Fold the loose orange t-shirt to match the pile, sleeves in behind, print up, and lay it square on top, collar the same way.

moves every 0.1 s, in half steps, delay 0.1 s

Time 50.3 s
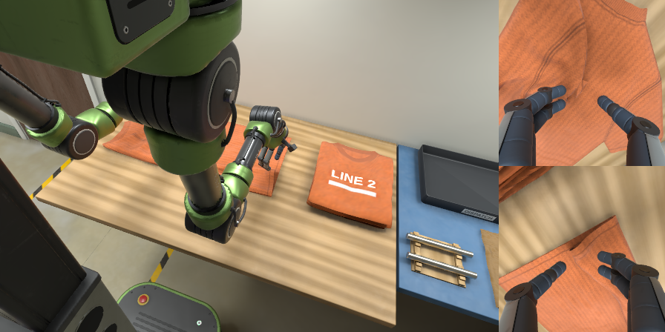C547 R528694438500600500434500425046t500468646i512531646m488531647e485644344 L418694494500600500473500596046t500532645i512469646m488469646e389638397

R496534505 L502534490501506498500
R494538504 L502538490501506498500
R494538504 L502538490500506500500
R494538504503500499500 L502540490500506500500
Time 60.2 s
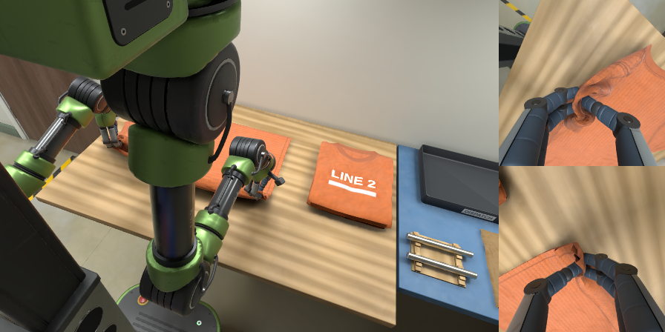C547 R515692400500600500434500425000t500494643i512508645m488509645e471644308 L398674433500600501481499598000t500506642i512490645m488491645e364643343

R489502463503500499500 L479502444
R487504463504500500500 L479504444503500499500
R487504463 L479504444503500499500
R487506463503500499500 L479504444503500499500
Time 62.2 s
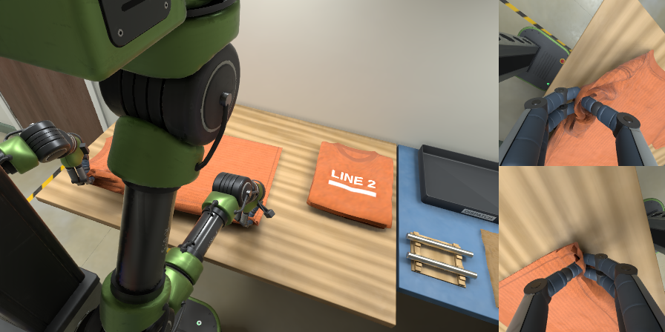C547 R508697379502600508434507425000t500494643i512508645m488509645e459634284 L386680401502600508481492598000t500506642i512490645m488491645e332619314

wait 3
R501500503 L501500503
hold
hold
R502502501 L502500501
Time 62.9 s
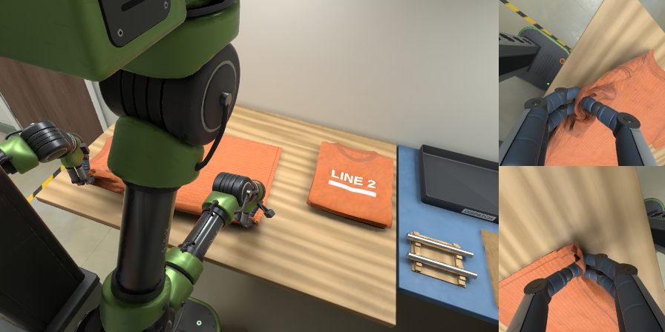C547 R508697380502600508434507425000t500493643i512508645m488509645e459634284 L386680401502600508481493598000t500506642i512490645m488491645e332620314

hold
hold
hold
L501500503
R501500503 L502500505
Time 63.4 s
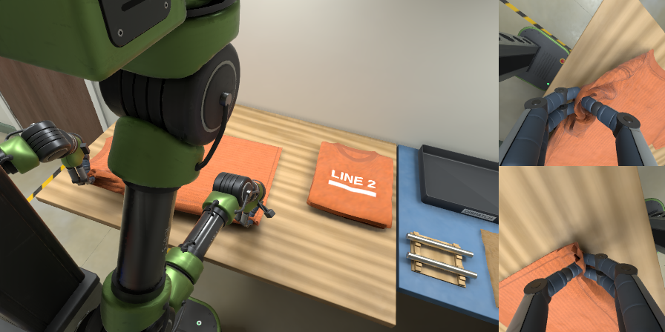C547 R508697380502600508434507425000t500493643i512508645m488509645e459634285 L386680401502600508481493598000t500506642i512490645m488491645e332620314

R502500505498500499500 L504500512498500499500
R503500508496500500500 L507500520496500500500
R504500510492500503500 L510500528493500501500
R504502512490500504500 L513502533493500501500
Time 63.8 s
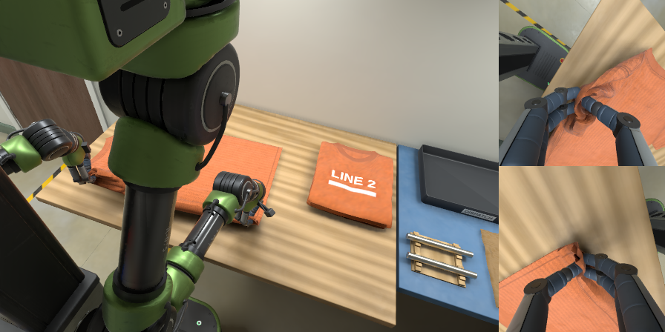C547 R508697380502600507434507425000t500493643i512508645m488509645e460634285 L387680402502600507481493598000t500506642i512490645m488491645e335621314

R505502515488500504500 L515504538492500503500
R504504517487500506500 L514504540490500503500
R506504517485500505500 L514506540490500504500
R504504517485500505500 L514506540490500504500
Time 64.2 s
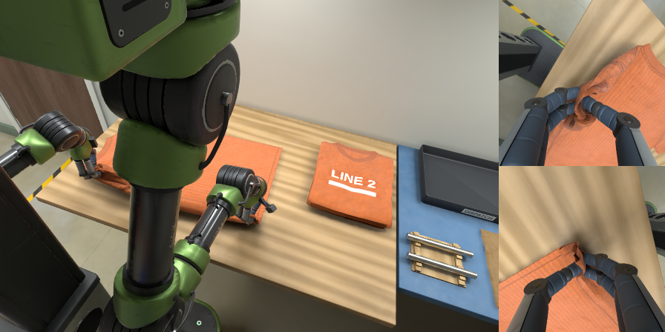C547 R509697382500600501434501425000t500494643i512508645m488509645e463637290 L389681408501600503481498598000t500506642i512490645m488491645e344628317

R504504517485500505500 L514508540490500504500
R505504515485500505500 L514508540488500504500
R505504515484500507500 L514508540488500504500
R505504515484500507500 L514510540488500504500
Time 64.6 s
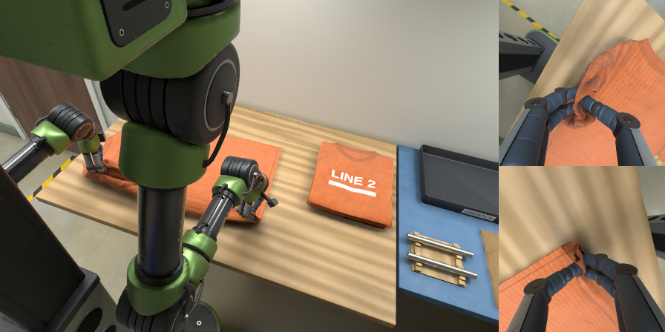C547 R510698385497600492434493425000t500494643i512508645m488509645e466640296 L391682414499600496481503598000t500506642i512490645m488491645e352634324

R504504517484500507500 L514510540488500504500t500484492i500515493
R504506517483500506500 L514512540487500506500
R504504517483500506500 L515512538487500506500
R505506515483500506500 L515512538487500506500
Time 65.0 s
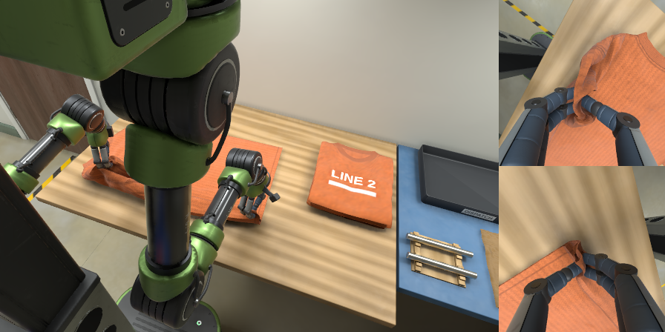C547 R510699387494598484435484426000t500494643i512508645m488509645e469643304 L393684420497599489481510598000t500506642i512490645m488491645e359639334

R505506515483500506500 L515514538485500505500
R505506515483500506500 L513516537485500505500
R504506517481500505500 L513520537485500505500
R502506516480500507500 L514522536485500505500
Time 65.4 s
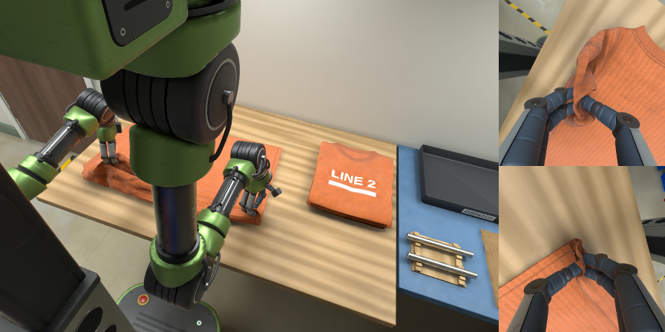C547 R511700389491596474435474428000t500494643i512508645m488509645e473644311 L395687427494598481480517597000t500506642i512490645m488491645e365643344

R503508514480500507500 L513524537484500507500
R503508514480500507500 L514524536483500506500
R505508515480500507500 L513526537483500506500
R505508515480500507500 L514528536483500506500m500514494
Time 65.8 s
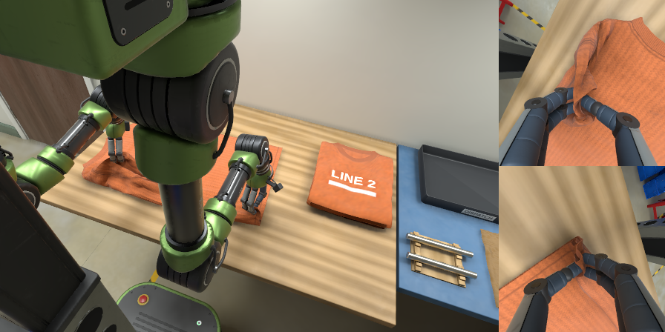C547 R512702392487592463437464432000t500494643i512507645m488509645e476645320 L398690433491596473480525595000t500506642i512490645m488491645e370645354

R505508515477500508500 L514530536483500506500
R503508514477500508500 L512530535483500506500
R503508514480500507500 L511528532483502506500
R503506510483500506500 L509524527485502505500
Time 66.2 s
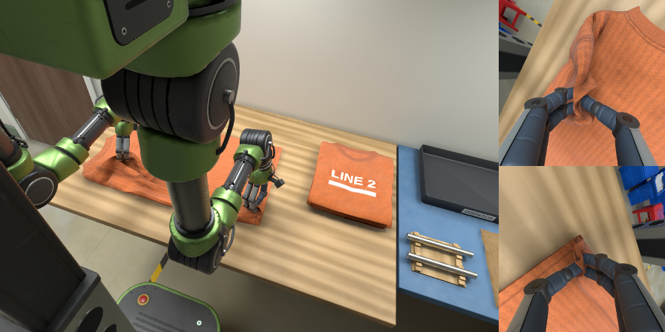C547 R512703394483586452438453437000t500494643i512507645m488509645e480646329 L400695438487592463478534592000t500506642i512490645m488491645e375646364

R501504507 L508518518490500504500
R501502503492500503500 L504512510
L502506505497500501500
hold
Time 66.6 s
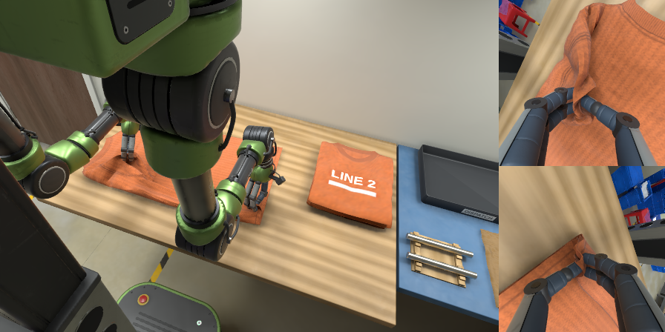C547 R513704396481582446440447441000t500494643i512507645m488509645e482645335 L401699442485589456478540589000t500506642i512490646m488491645e378645371

hold
hold
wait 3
R499498497 L497498497
hold
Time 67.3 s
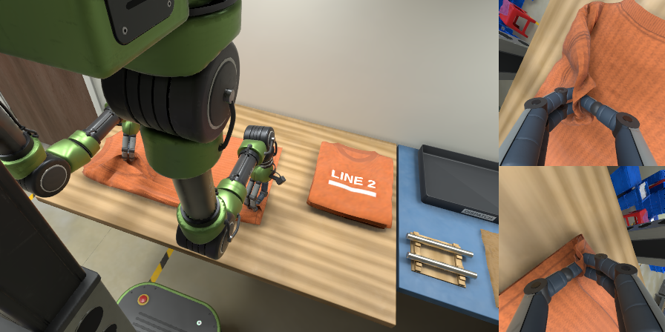C547 R513704396481581445440446441000t500494643i512507645m488509645e482645335 L401699443485589456478540589000t500506642i512490646m488491645e379645372

hold
hold
L501500498
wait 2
R498500499 L500500500
R499500502 L499502504
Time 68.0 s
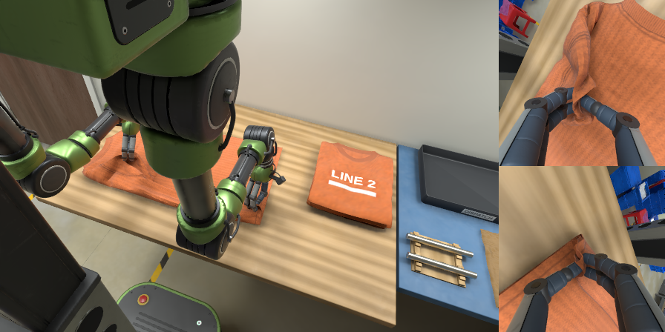C547 R513704396481581445440446441000t500494643i512507645m488509645e482645335 L401699442485589456478540589000t500506642i512490646m488491645e379645372

R502502505501500498500 L499504508498500499500
R505502509 L499508514
R507504509503500499500 L501512520497500501500
R508504512 L501514524
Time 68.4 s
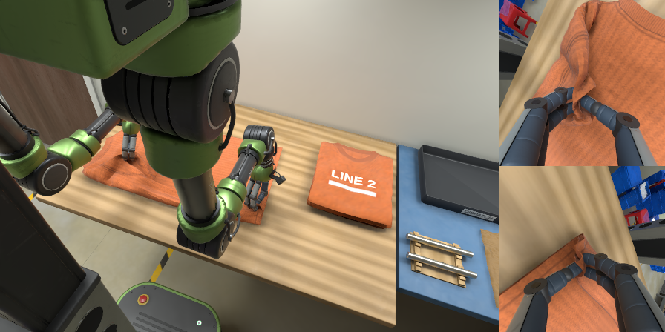C547 R513704397481581445440446441000t500494643i512507645m488509645e482645336 L401700444485588455478541588000t500506642i512490646m488491645e379645373

R509504514504500500500 L502514527497500501500
R509504514 L500516526497500501500
R509506514503500497500 L502516527
R507506514503500497500 L500516526497500501500
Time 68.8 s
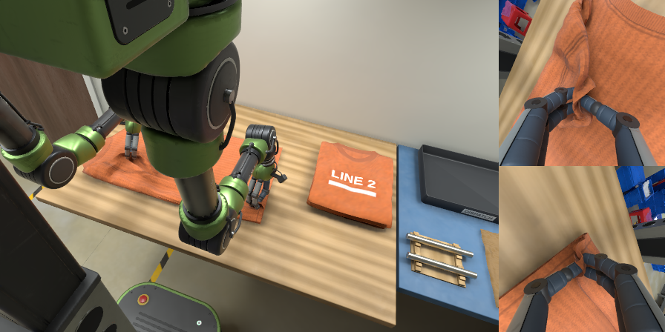C547 R515705399481582447440447440000t500494643i512507645m488509645e483645338 L401703448484587454478542588000t500506642i512490646m488491645e381644378

R507504514 L501514524
R506504511 L500512522
R505502509503500499500 L500510515
R505502504 L500506511
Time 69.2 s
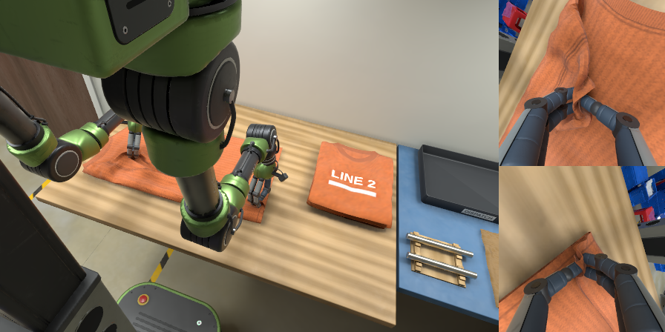C547 R516706402482583448439449439000t500494643i512507645m488509645e484645339 L402705452484587453477543587000t500506642i512490646m488491645e382643383

hold
R500500500 L499500502500500500500
hold
hold
hold
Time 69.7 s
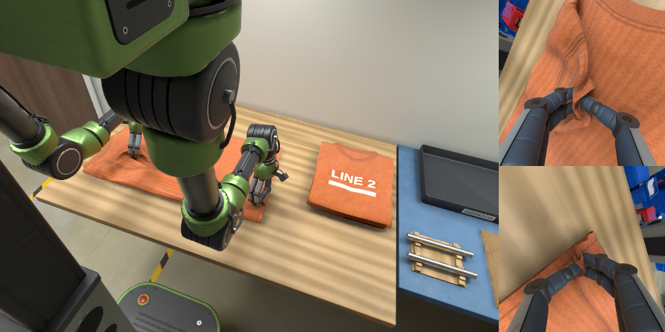C547 R516707402482584448439449439000t500494643i512507645m488509645e484644340 L402706453484587453477543587000t500506642i512490646m488491645e383643384

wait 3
R501498498502500501500t500514493i500488495m500488495 Lt500487493i500514494m500512495
Rt500511495i500491496m500491496 L499498497t500490495i500511495m500510496
R499498497503500499500t500509496i500492497m500492497 Lt500491496i500510496m500509497
R499498497503500499500t500506498i500495498m500495498 L500498496502500501500t500495498i500507497m500506498
R499498497503500499500t500497501i500502500m500502500 Lt500503501i500500499m500499500
